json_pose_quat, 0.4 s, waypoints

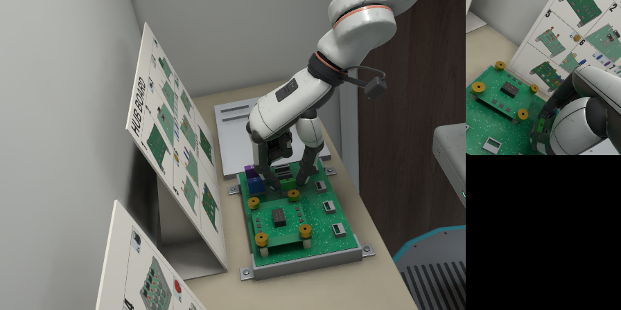R 530 170 51, 3 0 -100, 99 10 3, 10, tips 22 44 176, 22 87 178, 9 63 90, -15 61 80, -31 59 73. Camera 528 809 561, 11 -82 -57, -99 -2 -17
{"arm": {"position": [0.530, 0.170, 0.051], "rotation": [0.008, 0.671, 0.742, 0.010], "gripper": 0.010, "thumb": [0.022, 0.044, 0.176], "index": [0.022, 0.087, 0.178], "middle": [0.009, 0.063, 0.090], "ring": [-0.015, 0.061, 0.080], "little": [-0.031, 0.059, 0.073]}}

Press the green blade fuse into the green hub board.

{"arm": {"position": [0.529, 0.170, 0.037], "rotation": [0.008, 0.671, 0.742, 0.008], "gripper": 0.000, "thumb": [0.025, 0.072, 0.166], "index": [0.027, 0.059, 0.167], "middle": [0.009, 0.064, 0.089], "ring": [-0.014, 0.062, 0.079], "little": [-0.030, 0.059, 0.073]}}
